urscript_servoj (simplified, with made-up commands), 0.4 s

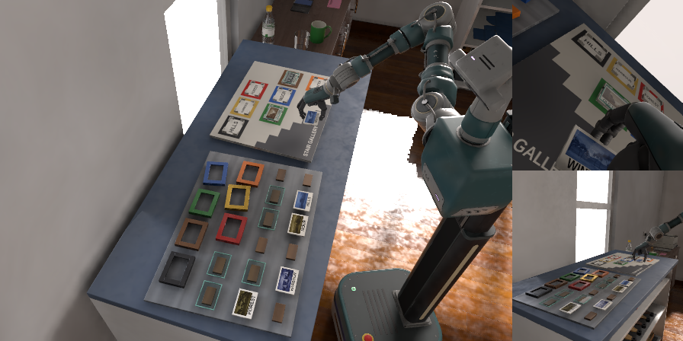R joints 48 118 -81 122 56 -31 56, 310 -505 73, -6 -1 -100, 91 -41 -5, 49, tips 15 14 124, 23 78 125, 6 79 125, -10 42 56, -22 42 51. Torso joints 714. Base. Camera 672 680 1144, -8 -65 -75, -99 11 1
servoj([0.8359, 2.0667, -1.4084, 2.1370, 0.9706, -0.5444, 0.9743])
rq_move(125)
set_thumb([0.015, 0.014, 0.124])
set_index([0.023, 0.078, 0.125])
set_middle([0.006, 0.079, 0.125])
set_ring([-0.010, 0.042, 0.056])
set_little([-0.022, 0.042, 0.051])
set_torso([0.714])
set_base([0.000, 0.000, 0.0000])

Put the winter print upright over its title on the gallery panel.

servoj([0.6723, 2.1160, -1.4057, 1.8602, 1.5540, -0.3002, 0.3758])
rq_move(164)
set_thumb([0.016, 0.029, 0.123])
set_index([0.023, 0.070, 0.124])
set_middle([0.006, 0.072, 0.124])
set_ring([-0.010, 0.042, 0.057])
set_torso([0.713])
set_base([0.000, 0.000, 0.0001])
